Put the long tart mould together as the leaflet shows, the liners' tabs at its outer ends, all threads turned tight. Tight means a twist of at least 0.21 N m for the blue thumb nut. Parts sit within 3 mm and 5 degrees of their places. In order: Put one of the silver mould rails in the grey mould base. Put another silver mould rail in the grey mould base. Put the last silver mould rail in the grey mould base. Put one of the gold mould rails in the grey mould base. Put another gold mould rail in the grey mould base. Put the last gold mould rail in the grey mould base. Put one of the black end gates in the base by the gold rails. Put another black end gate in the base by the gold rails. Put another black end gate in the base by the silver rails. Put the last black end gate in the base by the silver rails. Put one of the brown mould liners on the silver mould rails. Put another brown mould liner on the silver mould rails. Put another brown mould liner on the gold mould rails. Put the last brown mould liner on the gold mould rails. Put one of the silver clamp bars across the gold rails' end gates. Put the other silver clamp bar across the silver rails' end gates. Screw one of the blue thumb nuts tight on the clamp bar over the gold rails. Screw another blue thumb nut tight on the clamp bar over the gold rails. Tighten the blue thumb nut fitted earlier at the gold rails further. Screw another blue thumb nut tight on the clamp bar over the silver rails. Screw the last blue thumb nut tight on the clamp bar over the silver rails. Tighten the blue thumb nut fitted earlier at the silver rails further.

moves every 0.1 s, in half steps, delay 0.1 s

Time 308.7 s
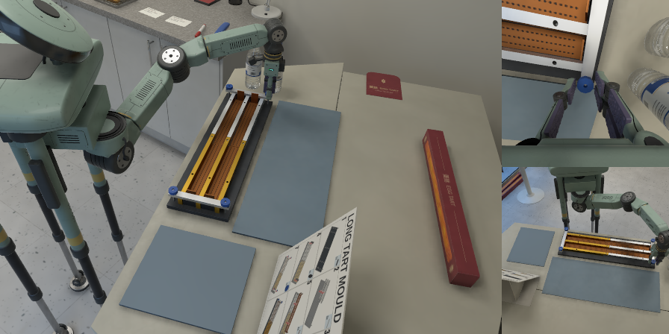C544 R529720572500600500510500600033e446679545

R500500500500534500500
R500500500500568500500
R500500500500598500500
R500500500500610500495
R500500500500610500500
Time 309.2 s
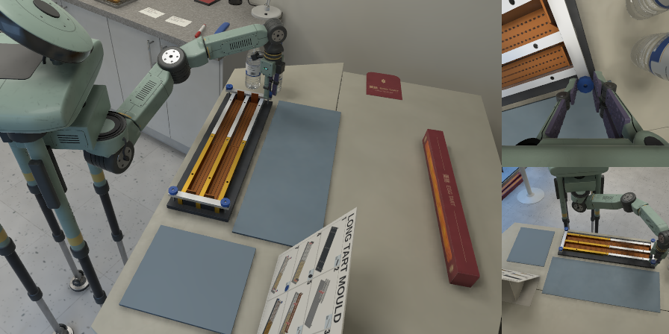C544 R529720572500600500562500578026e446680545

R500500500500614500500
R500500500500614500500
R500500500500614500500
R502500501500614500500
R502500501500614500500
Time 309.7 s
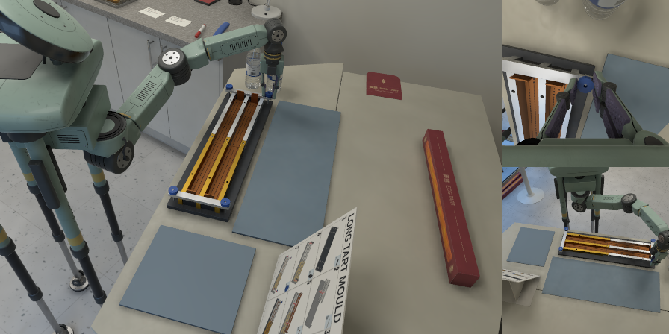C544 R529720572500600500599500486026e446682546

R502500501500614500500
R502500501500612500500
R503500499500612500500
R503500499500616500500
R503500499500614500500
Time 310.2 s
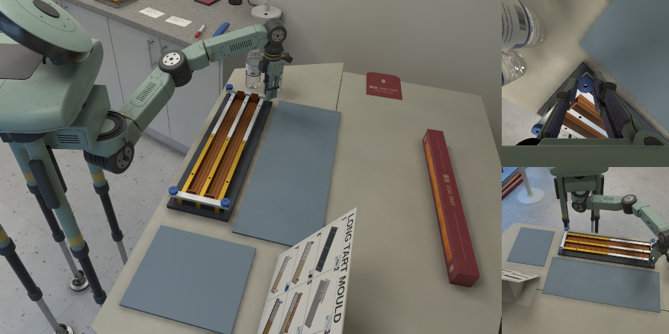C544 R529720572500600500538500407026e446684546

R501500498498614499500
R501500498498612499500
R501500498500612500500
R501500498500612500500
R501500498500616500500
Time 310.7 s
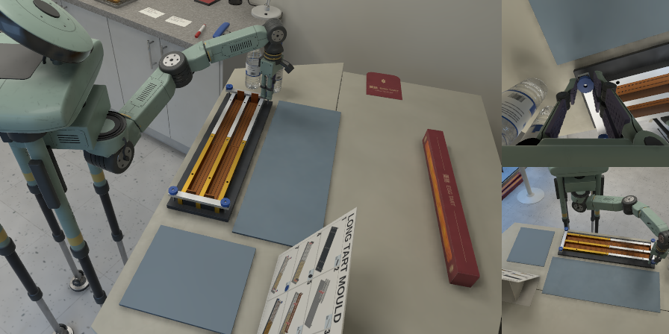C544 R529720572500600500438500421026e447685547

R501498498500612500500
R501498498500614500500
R501498498500614500500
R501498498500614500500
R501498498500612500500
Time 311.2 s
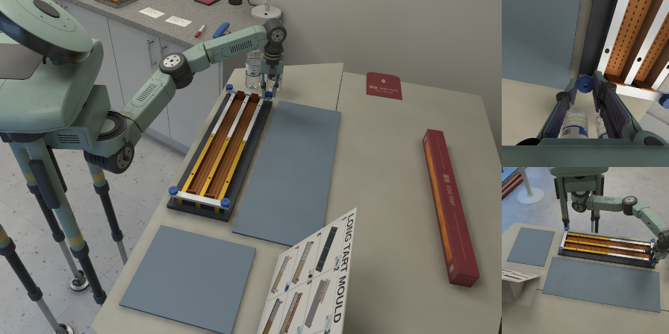C544 R529720572500600500401500514026e447686547

R501498498500612500500
R501498498500604500510
R500500500500552500507
R500500500500490500500
R499500502500436500500
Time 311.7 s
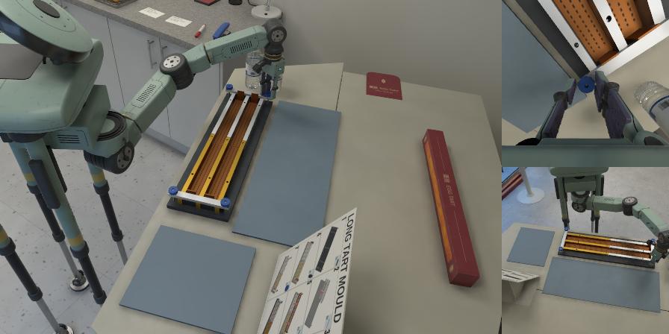C544 R530720572500600500436500577033e447687547

R500500500500402500500
R500500500499390502500
R500500500499388502500
R500500500500386500500
R499500502500388500500
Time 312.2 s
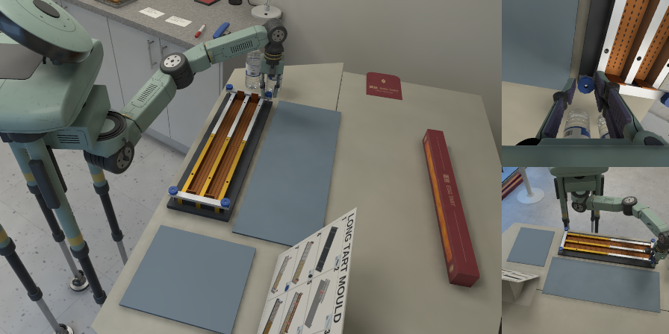C544 R530720572500600500400500496033e447686547

R499500502500388500500
R500500500500388500500
R500500500500388500500
R500500500500386500500
R500500500500386500500
